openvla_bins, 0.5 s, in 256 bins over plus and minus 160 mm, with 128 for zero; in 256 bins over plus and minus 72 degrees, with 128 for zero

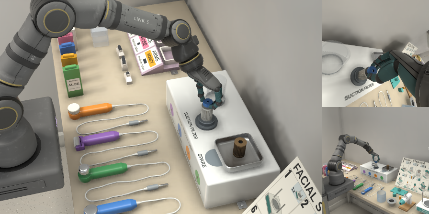R 128 -15 1274, 0 71 70, 80 42 -42, 19, tips 13 23 104, 19 55 105, 4 55 105. Base. Camera 960, -1 -72 -70

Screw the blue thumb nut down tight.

128 128 128 129 175 174 13 128 128 128 128 128 128 128 128 128 128 128 128
